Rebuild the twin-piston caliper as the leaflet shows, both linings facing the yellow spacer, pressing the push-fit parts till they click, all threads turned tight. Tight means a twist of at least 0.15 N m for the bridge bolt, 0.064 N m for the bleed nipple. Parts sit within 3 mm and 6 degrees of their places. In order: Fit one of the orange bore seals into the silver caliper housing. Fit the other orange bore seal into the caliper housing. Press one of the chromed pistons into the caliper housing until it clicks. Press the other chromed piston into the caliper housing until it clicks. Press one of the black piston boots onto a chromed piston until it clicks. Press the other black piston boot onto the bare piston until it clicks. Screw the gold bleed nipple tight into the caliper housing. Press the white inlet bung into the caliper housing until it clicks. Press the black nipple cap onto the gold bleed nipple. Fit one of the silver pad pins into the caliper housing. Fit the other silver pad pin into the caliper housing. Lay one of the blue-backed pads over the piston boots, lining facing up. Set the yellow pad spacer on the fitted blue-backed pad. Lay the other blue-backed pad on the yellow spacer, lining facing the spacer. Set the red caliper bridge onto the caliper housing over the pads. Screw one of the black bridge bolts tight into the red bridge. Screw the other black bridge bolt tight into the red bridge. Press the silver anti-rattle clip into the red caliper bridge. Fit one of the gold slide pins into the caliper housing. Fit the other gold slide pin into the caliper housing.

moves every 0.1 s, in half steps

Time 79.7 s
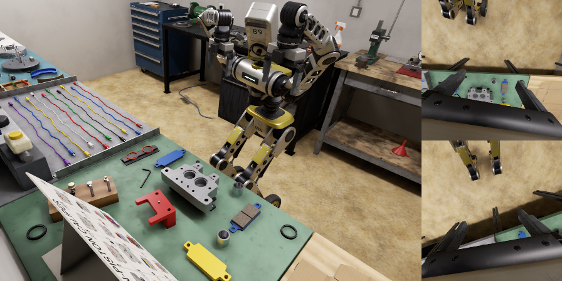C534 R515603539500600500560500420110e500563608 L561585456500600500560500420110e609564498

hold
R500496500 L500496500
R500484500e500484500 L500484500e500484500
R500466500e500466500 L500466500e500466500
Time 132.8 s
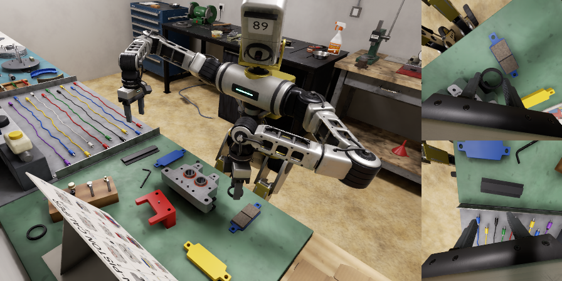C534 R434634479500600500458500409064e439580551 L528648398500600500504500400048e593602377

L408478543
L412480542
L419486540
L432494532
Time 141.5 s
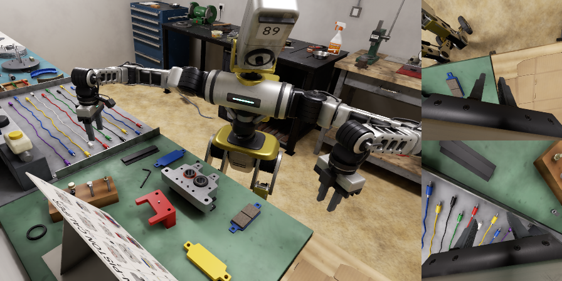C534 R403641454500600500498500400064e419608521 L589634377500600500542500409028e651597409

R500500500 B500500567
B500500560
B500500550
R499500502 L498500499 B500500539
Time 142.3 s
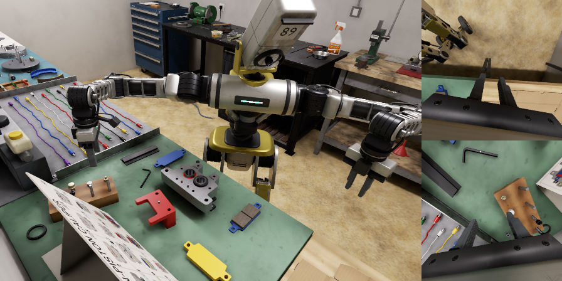C534 R414641422500600500521500402064e414608491 L612634390500600500562500422028e665597435

B500500502
B500500505
B500500506
B500500508
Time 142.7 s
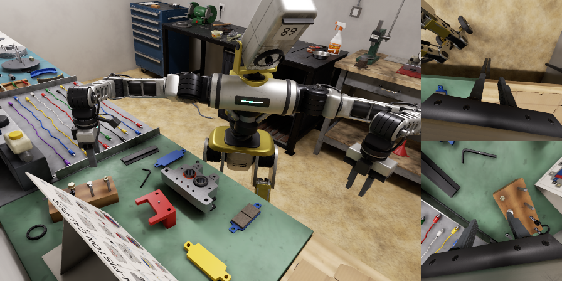C534 R415641421500600500521500402064e414608490 L613634390500600500563500422028e666597436

B500500509
B500500511
B500500512
B500500513
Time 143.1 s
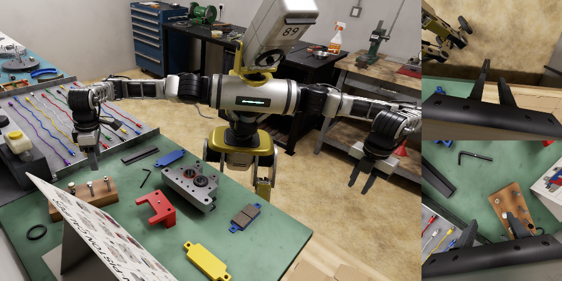C534 R417641417500600500525500403064e414608486 L616634393500600500565500424028e667597440

B500500514
B500500515
B500500515
B500500516
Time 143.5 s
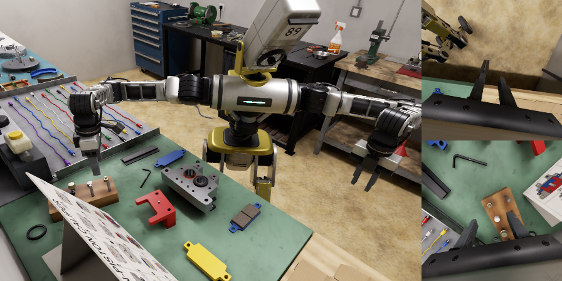C534 R419641412500600500528500404064e414608480 L619634396500600500568500427028e669597446

B500500517
B500500518
B500500518
B500500518
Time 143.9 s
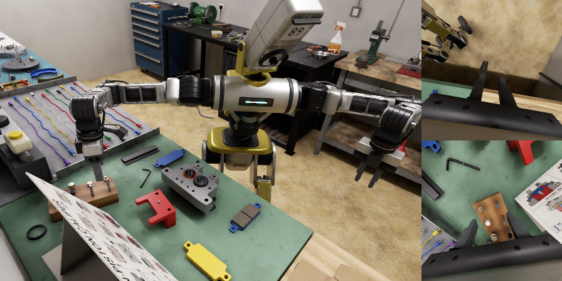C534 R423641406500600500533500406064e415608473 L624634400500600500572500431028e671597452

B500500517
B500500517
B500500518
B500500518
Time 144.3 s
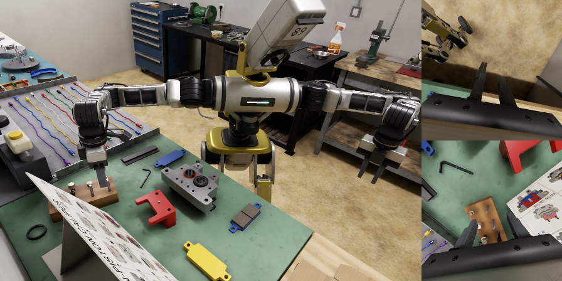C534 R428641400500600500538500408064e415608466 L628634404500600500575500434028e672597459

B500500517
B500500515
B500500515
B500500514
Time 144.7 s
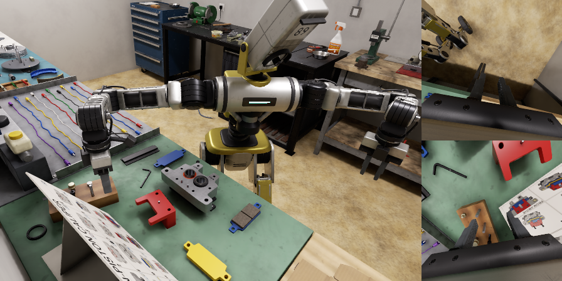C534 R433641394500600500543500410064e416608460 L632634409500600500579500439028e674597465

B500500513
B500500512
B500500511
B500500510
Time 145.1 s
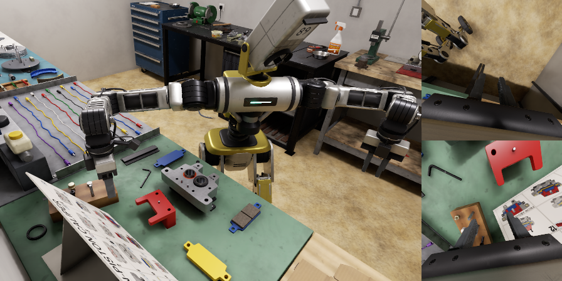C534 R436641389500600500546500411064e417608456 L635634412500600500581500442028e674597470

B500500509
B500500507
B500500505
B500500504
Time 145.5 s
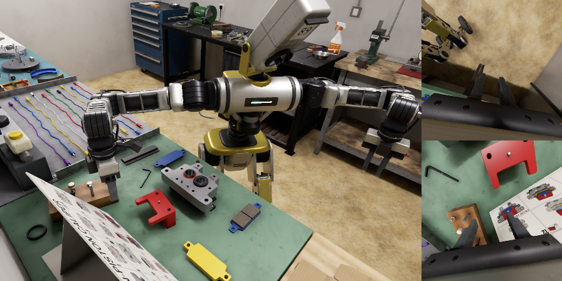C534 R438641387500600500548500412064e418608453 L637634414500600500582500443028e674597473

hold
hold
hold
hold
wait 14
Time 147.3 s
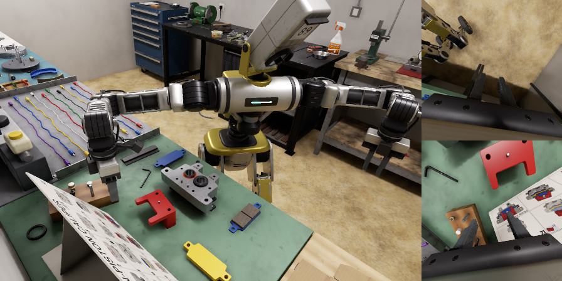C534 R438641387500600500549500413064e418608452 L637634414500600500583500444028e674597474

R492480502
R478460504
R454456506500498500500
R430466508e497492513
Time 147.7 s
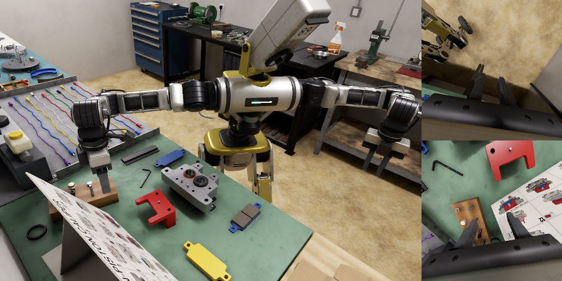C534 R431634388500600500549500413064e418607452 L637634414500600500583500444028e674597474

R410484503500498500500e496486518
R401498495500496500500
R402508480
R405518469501498502500
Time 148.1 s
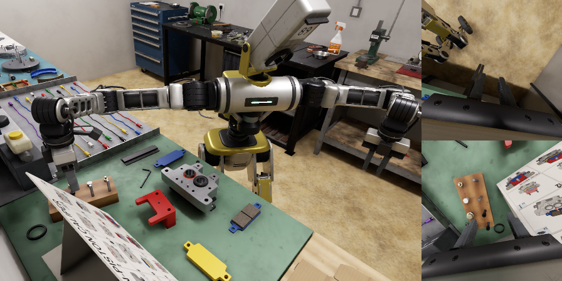C534 R411634386501600500551500414064e418605453 L637634414500600500583500444028e674597474

R413526459499498502500
R419536451499496502500
R429548444
R440560444
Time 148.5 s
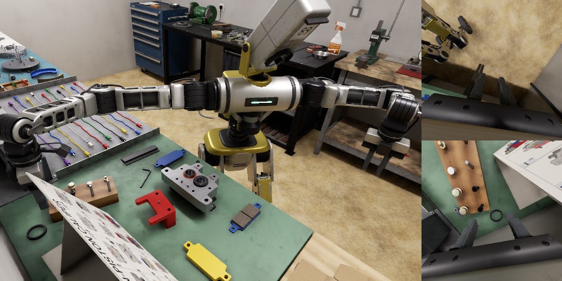C534 R395642375501600500553500415064e419599443 L637634414500600500583500444028e675597474

R454574450499498502500
R469584461
R484578477499498502500
R493564489
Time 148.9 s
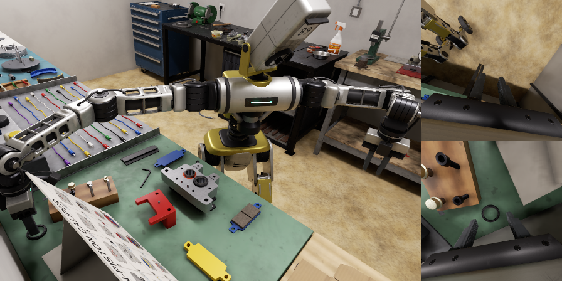C534 R389657369500600500554500416064e423597432 L637634414500600500583500444028e675597474

R497536497
hold
hold
R500500500
R500504500
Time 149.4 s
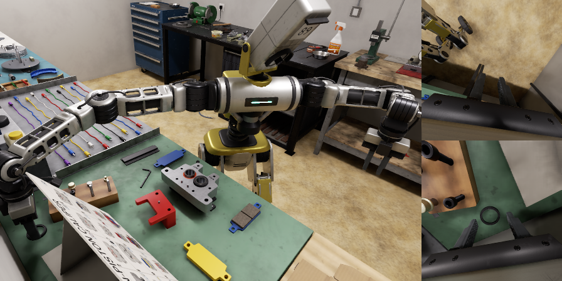C534 R388662369500600500554500416064e423598431 L637634414500600500583500444028e675597474

R497514503
R495520505
R495516503
hold
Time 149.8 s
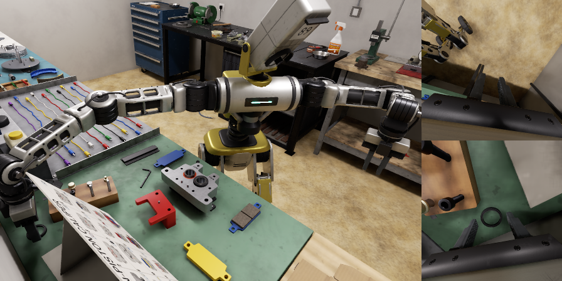C534 R388665369500600500554500416064e423599431 L637634414500600500583500444028e674597474

R500506500
R500510500
R500510500
R500508500
